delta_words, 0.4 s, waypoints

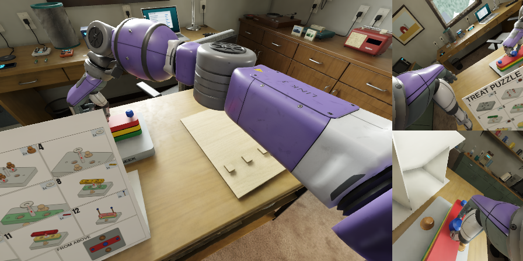R -290 321 357, 1 100 0, -91 1 -42, 15, tips 15 26 124, 16 69 125, 7 43 72, -10 40 64. L -512 92 44, 0 100 0, 46 0 -89, 96, tips 15 12 123, 21 -106 124, 4 -106 125, -13 -107 122. Base. Head -27 45. Camera 439, 0 71 70, 100 0 0

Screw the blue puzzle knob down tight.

R right 0 close 14t502526491i503474491m500500495r500500496 L right 0 B500500500
